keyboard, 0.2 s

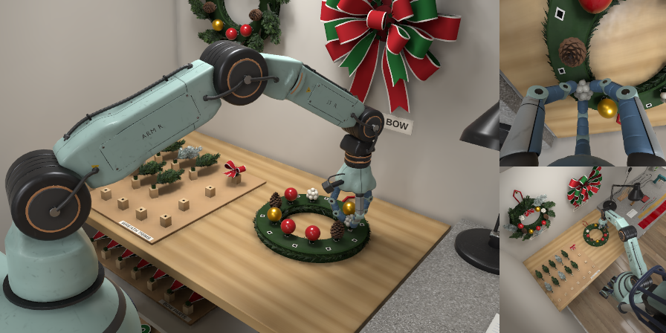R 266 629 1031, 3 100 1, -9 -1 100, 24, tips 0 -18 145, 17 10 146, -19 11 145. Base. Camera 690, 1 43 90, 100 -3 0

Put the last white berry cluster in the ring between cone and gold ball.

> f8 x15
